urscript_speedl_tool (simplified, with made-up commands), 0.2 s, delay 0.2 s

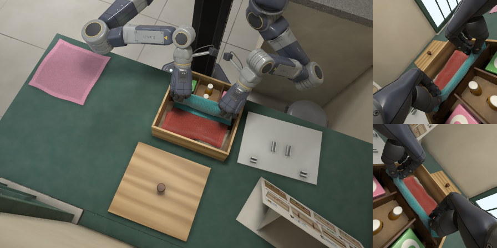R 59 1002 496, -1 100 -1, 1 -1 -100, 2, tips 15 30 124, 20 47 125, 2 47 125, -13 47 122, -28 49 110. L 205 1002 444, -1 100 -1, 63 1 77, 0, tips 16 -31 124, 21 -46 124, 6 -47 125, -13 -47 121, -28 -49 109. Base. Camera 1130, 6 93 36, 100 -7 0

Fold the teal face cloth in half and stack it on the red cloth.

right: speedl(in_tool([-0.019, 0.047, 0.044, -0.11, -0.03, 0.00]), a=5)
right: rq_move(255)
right: set_thumb([0.000, 0.000, 0.000])
right: set_index([0.000, 0.000, 0.000])
right: set_middle([0.000, 0.000, 0.000])
right: set_ring([0.000, 0.000, 0.000])
right: set_little([0.000, 0.000, 0.000])
left: speedl(in_tool([-0.016, -0.048, 0.044, 0.15, -0.05, 0.00]), a=5)
left: rq_move(255)
left: set_thumb([0.000, 0.000, 0.000])
left: set_index([0.000, 0.000, 0.000])
left: set_middle([0.000, 0.000, 0.000])
left: set_ring([0.000, 0.000, 0.000])
left: set_little([0.000, 0.000, 0.000])
set_base([0.000, 0.000, 0.00])
